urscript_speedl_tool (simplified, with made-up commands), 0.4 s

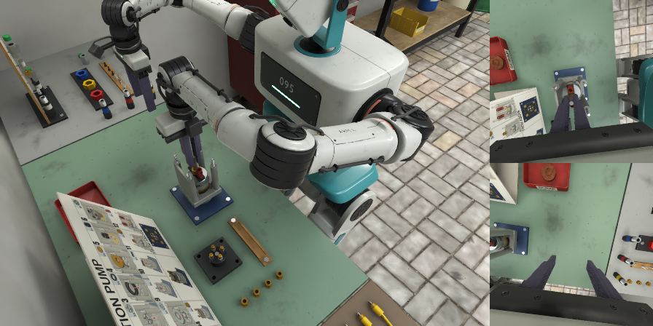R -306 623 784, 0 100 0, -60 0 80, 77. L -141 647 564, 0 100 0, 80 0 61, 11. Base. Camera 815, -1 76 65, 100 1 0

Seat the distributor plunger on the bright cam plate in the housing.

right: speedl(in_tool([0.000, 0.000, 0.000, 0.00, 0.00, 0.00]), a=5)
right: rq_move(101)
left: speedl(in_tool([0.000, 0.000, -0.001, 0.00, 0.00, 0.00]), a=5)
left: rq_move(154)
set_base([0.000, 0.000, 0.000])
